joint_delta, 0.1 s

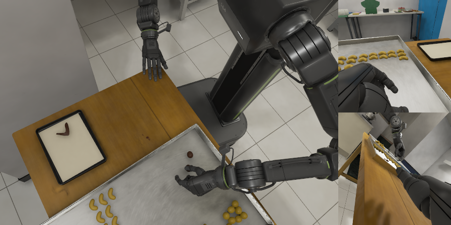R joints 53 59 -96 122 81 -8 -32, 350 -51 796, 11 42 -90, 22 87 43, 24, tips 47 87 62, 22 120 82, 4 128 86, -14 121 83, -34 102 73. L joints -42 60 27 121 68 -36 45, 411 354 853, 19 -58 -79, -94 -34 2, 14, tips 14 -24 105, 14 -64 106, 5 -36 62, -8 -34 55, -18 -33 50. Torso joints 684. Base. Camera 581 437 1610, -24 -34 -91, -92 37 11

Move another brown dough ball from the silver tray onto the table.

R500500500500499500501501t500500500i500502498m500501499r499502497l500500500 L474468500518477510490505t499506500i499504500m500500500r500501499l500500500
